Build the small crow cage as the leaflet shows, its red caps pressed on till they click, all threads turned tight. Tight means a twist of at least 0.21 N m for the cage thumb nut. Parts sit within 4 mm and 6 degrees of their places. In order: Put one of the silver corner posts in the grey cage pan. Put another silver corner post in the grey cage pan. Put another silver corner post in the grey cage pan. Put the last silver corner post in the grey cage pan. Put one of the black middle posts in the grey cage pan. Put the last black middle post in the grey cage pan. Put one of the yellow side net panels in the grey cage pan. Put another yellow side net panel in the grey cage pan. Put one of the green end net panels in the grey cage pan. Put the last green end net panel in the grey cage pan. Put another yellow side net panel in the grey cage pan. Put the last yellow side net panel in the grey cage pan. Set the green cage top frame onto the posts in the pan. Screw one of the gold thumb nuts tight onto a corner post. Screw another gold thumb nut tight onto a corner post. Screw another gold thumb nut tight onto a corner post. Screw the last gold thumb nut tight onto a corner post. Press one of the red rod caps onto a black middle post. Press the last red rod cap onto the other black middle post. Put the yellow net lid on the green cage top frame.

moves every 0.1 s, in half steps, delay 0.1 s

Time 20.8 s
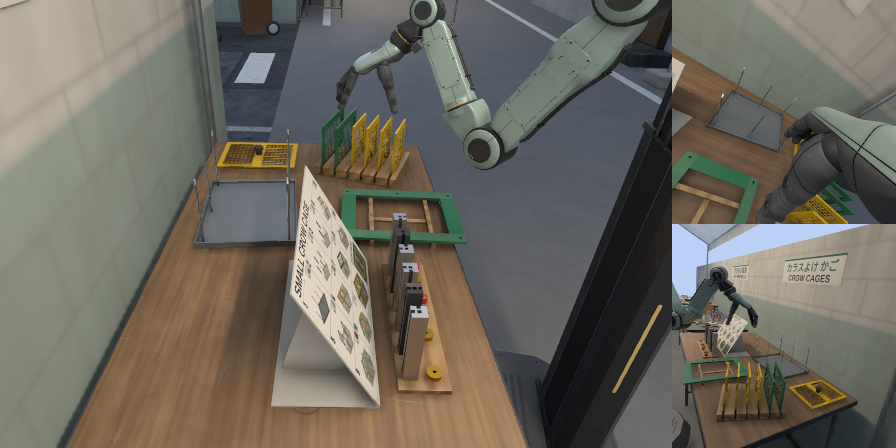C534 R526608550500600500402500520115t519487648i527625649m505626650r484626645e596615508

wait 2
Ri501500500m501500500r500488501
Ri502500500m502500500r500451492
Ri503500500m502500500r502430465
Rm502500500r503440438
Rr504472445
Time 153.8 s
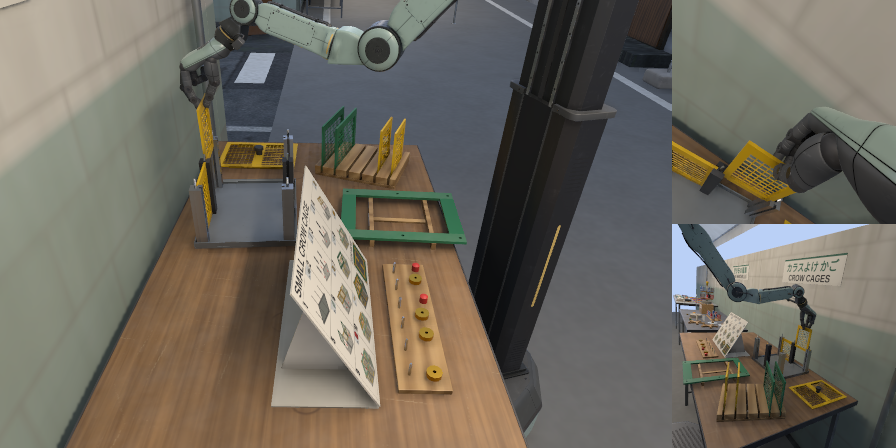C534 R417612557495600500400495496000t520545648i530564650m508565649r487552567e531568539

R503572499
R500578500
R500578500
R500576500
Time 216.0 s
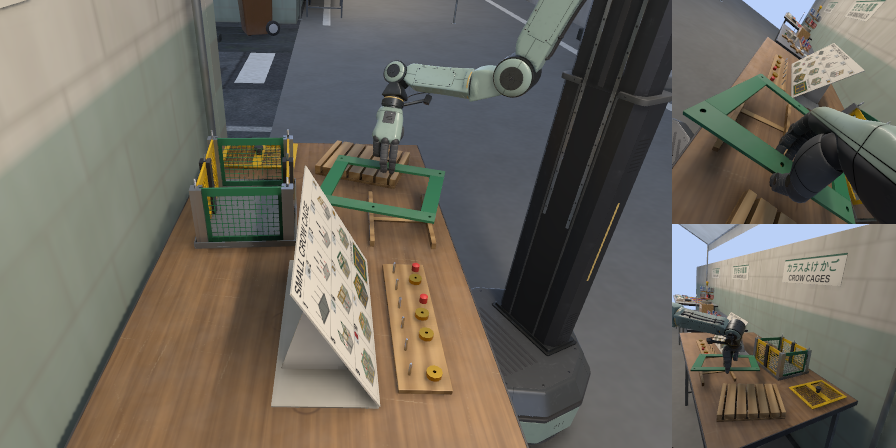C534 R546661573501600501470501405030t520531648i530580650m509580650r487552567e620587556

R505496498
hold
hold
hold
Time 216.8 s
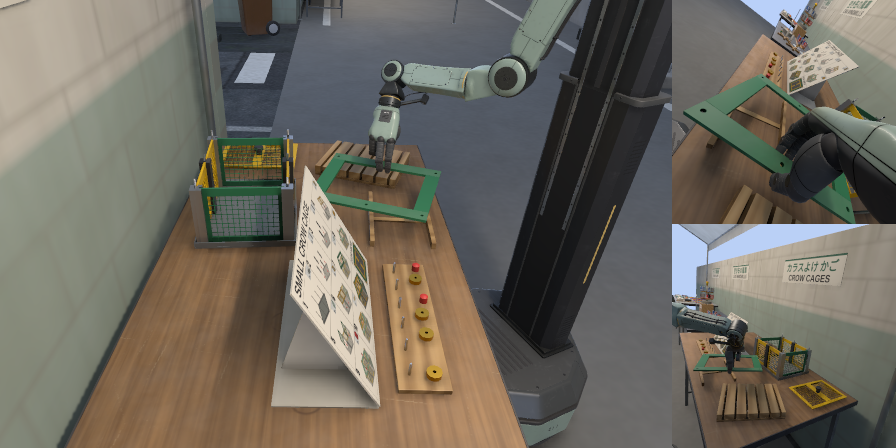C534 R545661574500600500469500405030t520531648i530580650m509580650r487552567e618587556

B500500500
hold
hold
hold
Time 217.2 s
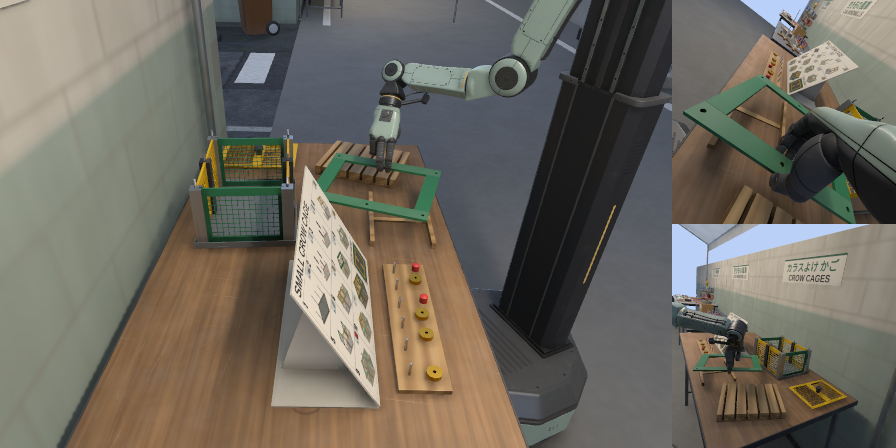C534 R545661574500600500469500405030t520531648i530580650m509580650r487552567e618587556

hold
R501490498
R503482495497502501500
R505470489499506502500
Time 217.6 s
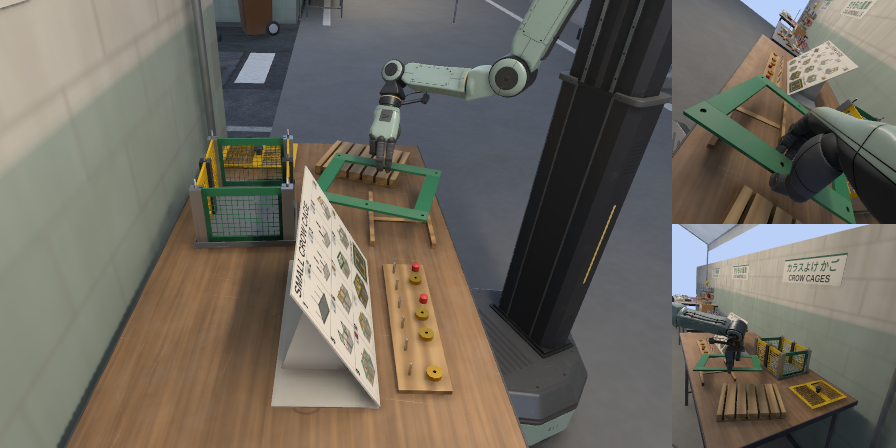C534 R545660574500600500469500405030t520531648i530580650m509580650r487552567e618587556

R507456486499508502500
R510442480497510501500
R510432478497512501500
R512422475497514501500
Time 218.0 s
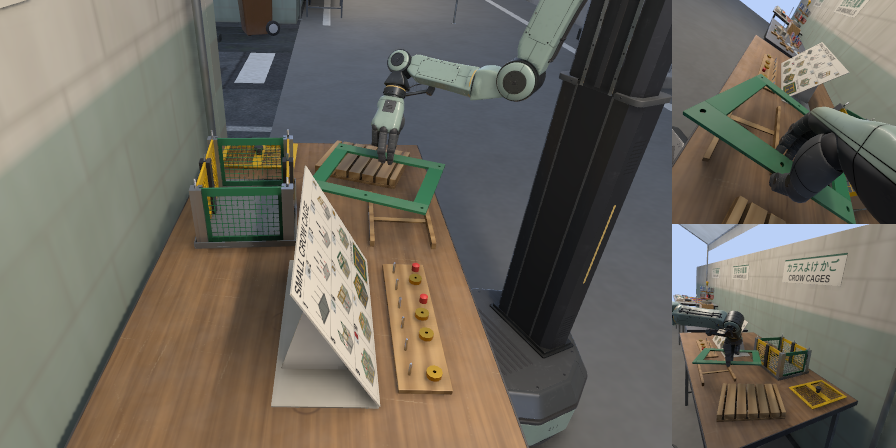C534 R546651571499600500463500407030t520531648i530580650m509580650r487552567e623588552

R511414472497516501500
R511412472497516501500
R510414474497514501500
R510414476497514501500
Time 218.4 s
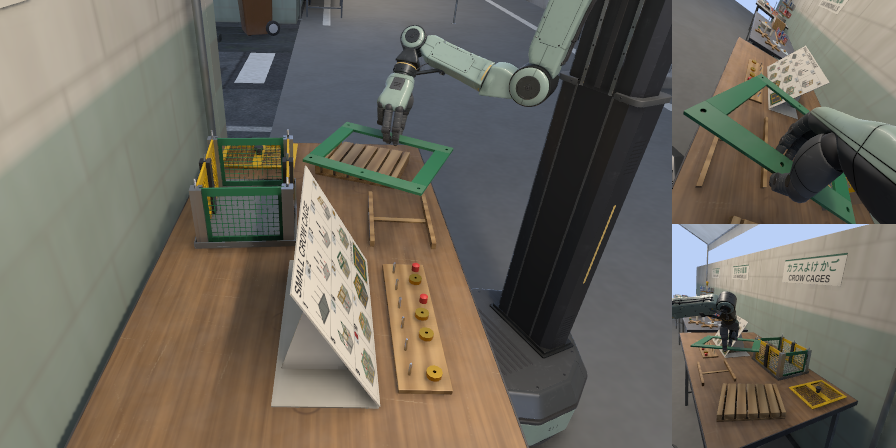C534 R549632565499600500452500412030t520531648i530580650m509580650r487552567e629590547

R506414474497516501500
R501422474497518501500
R494434475497522501500
R484448474496524503500
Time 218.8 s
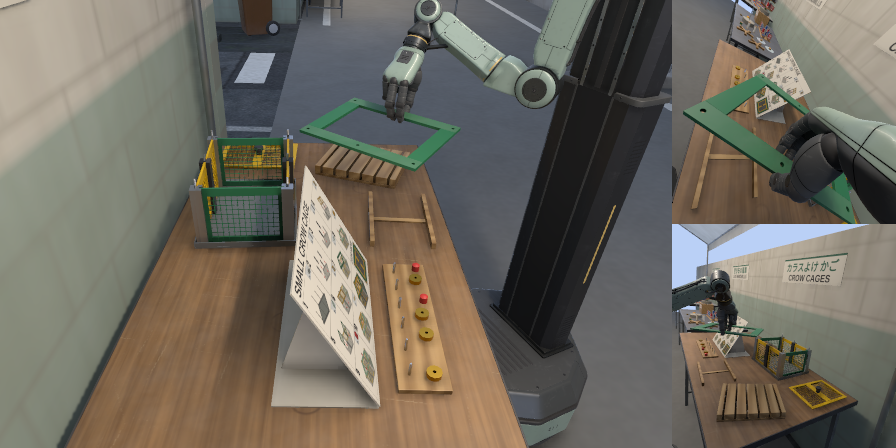C534 R550614560498600501442499419030t520531648i530580650m509580650r487552567e632590545

R473460474496526503500
R460474476496530503500
R447486477496532505500
R434496477496532505500
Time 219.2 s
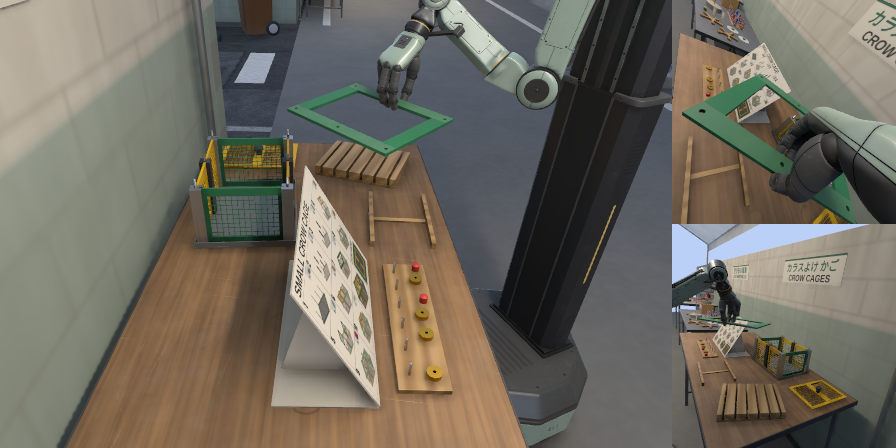C534 R544605554497600500426498433030t520531648i530580650m509580650r487552567e631590544

R425502481496532503500
R418506485498530504500
R415510488497526505500
R412516489497524505500
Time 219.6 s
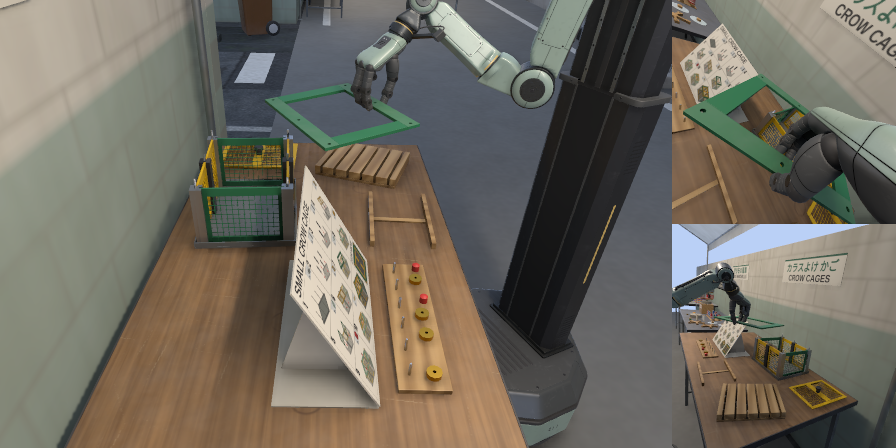C534 R528605550497600499412497452030t520531648i530580650m509580650r487552567e626589544

R413520491499522506500
R413524491499520506500
R413528491498518504500
R413530491498518504500
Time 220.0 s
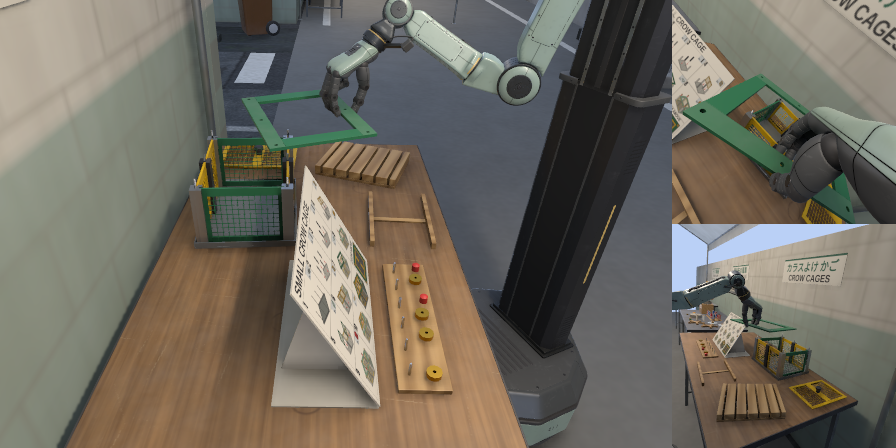C534 R509610547495600499405495468030t520531648i530580650m509580650r487552567e616587545

R411530490499518506500
R414528489499516506500
R420528490500516504500
R428530492500514504500
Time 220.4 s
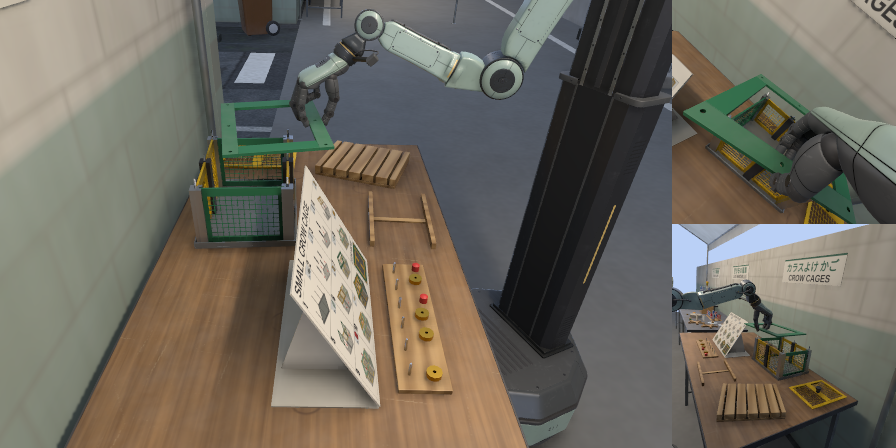C534 R490616545494600498402494481030t520531648i530580650m509580650r487552567e604584545

R441530494500512504500
R453528495500508504500
R468526498500506504500
R482522500500504504500
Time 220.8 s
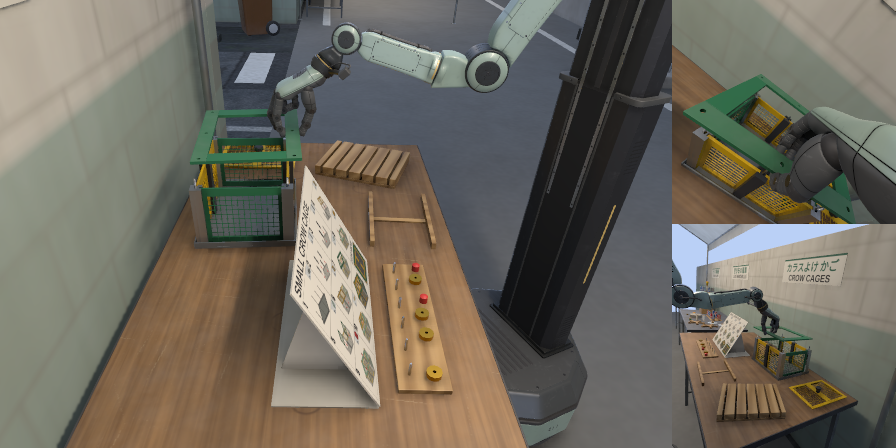C534 R476623543494600498401494490030t520531648i530580650m509580650r487552567e594580544

R493520501
R497512501t504531490i498480493m498482492
R500506500
hold
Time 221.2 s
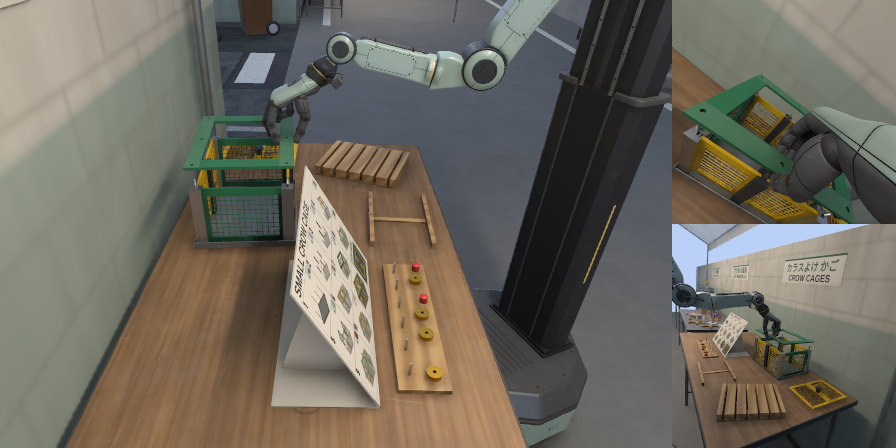C534 R474628543493600499401493492030t520531648i531580650m509580650r487552567e593579544

R500500500501500503500
hold
hold
hold
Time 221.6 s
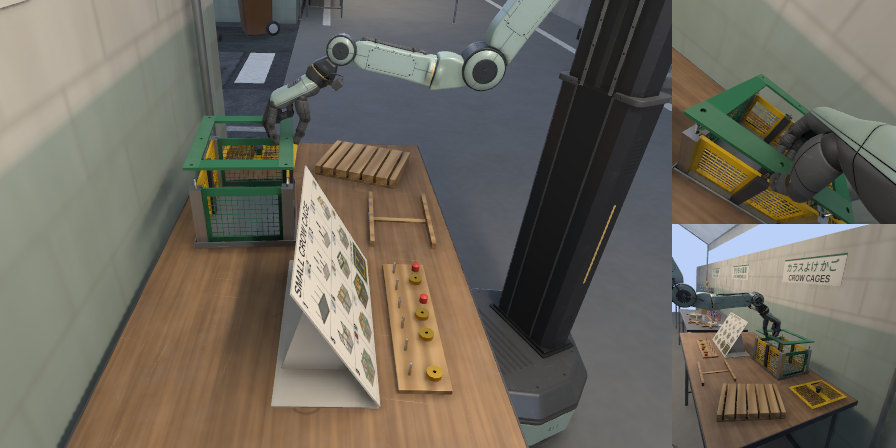C534 R473628543492600499401492492030t520531648i531579650m508580650r487552567e593579544

hold
hold
R503504499
R505510498
R505514498
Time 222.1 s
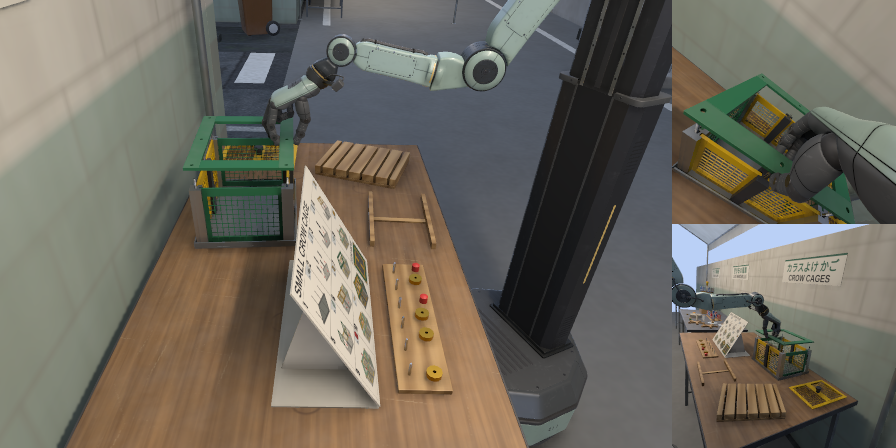C534 R474629543492600499401492492030t520531648i531579650m508580650r487552567e593579544

R503518499
R500520500
R500520500
R500516500
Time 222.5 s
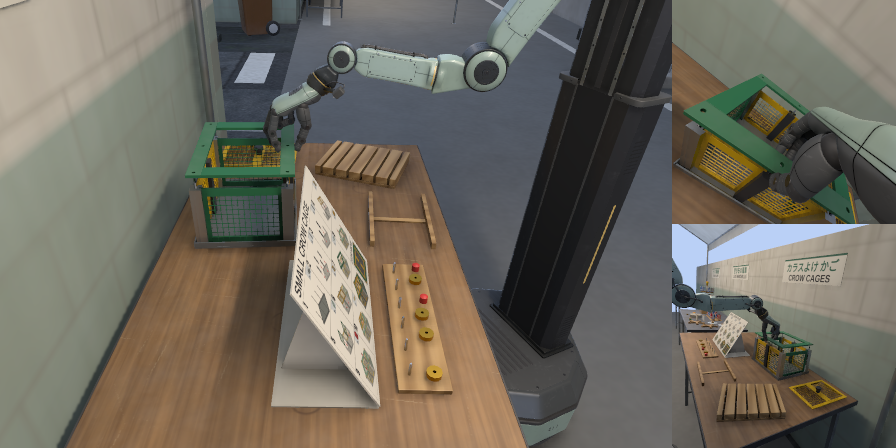C534 R474633543492600499401492492030t520531648i531579650m508580650r487552567e594579543

R500512500
R500512500501500503500
R500510500
R503506499
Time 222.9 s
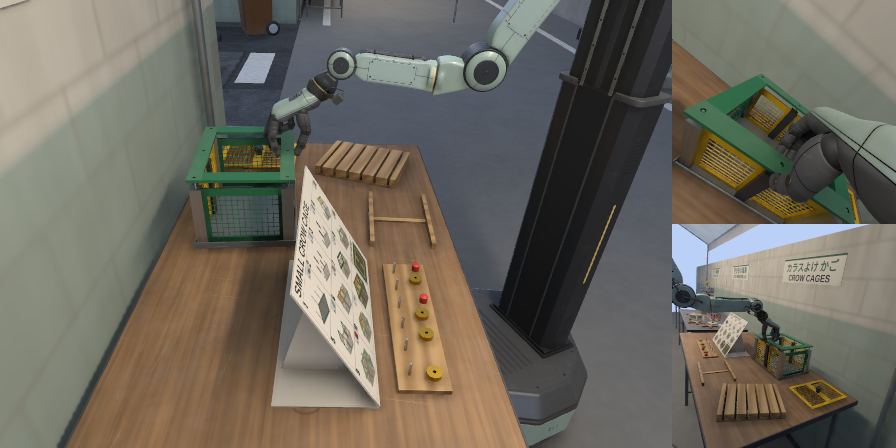C534 R474637543492600499401492492030t520531648i531579650m508580650r487552567e594579543

hold
hold
R500498500
hold
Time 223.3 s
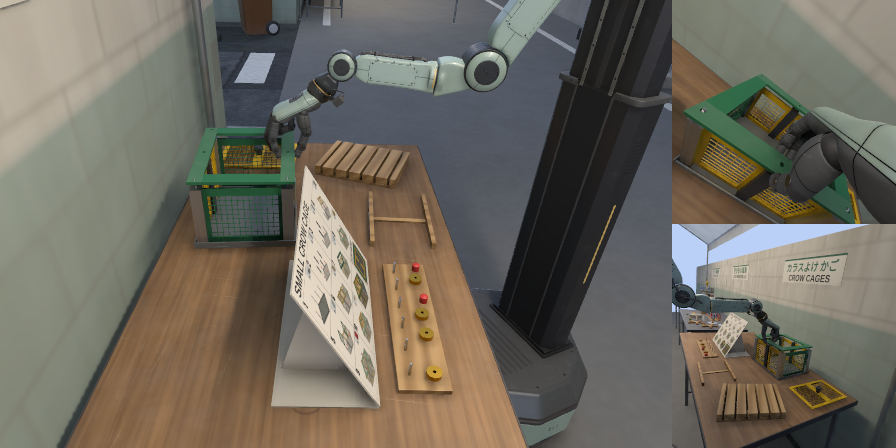C534 R474637543492600499401492492030t520531648i531579650m508580650r487552567e594579543

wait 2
R500502500
R502506501498500499500
R502510501
R499514502
